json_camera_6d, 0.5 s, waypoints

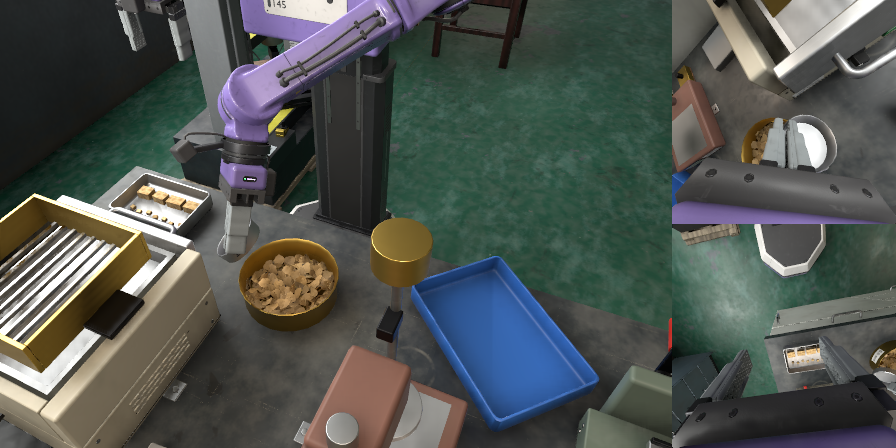R -314 -319 938, 3 71 70, 91 28 -32, 94. L -149 29 770, -15 96 25, -35 -29 89, 7. Camera 668, -3 -71 -70
{"right": {"position": [-0.314, -0.319, 0.938], "rotation": [0.422, -0.642, 0.640, 0.906, 0.279, -0.318], "gripper": 0.094}, "left": {"position": [-0.149, 0.029, 0.770], "rotation": [-0.923, -0.047, -0.381, -0.352, -0.290, 0.890], "gripper": 0.007}}

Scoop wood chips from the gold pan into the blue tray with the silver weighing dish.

{"right": {"position": [-0.314, -0.319, 0.938], "rotation": [0.422, -0.642, 0.640, 0.906, 0.278, -0.318], "gripper": 0.094}, "left": {"position": [-0.097, 0.050, 0.739], "rotation": [-0.887, 0.095, 0.453, 0.446, -0.083, 0.891], "gripper": 0.000}}
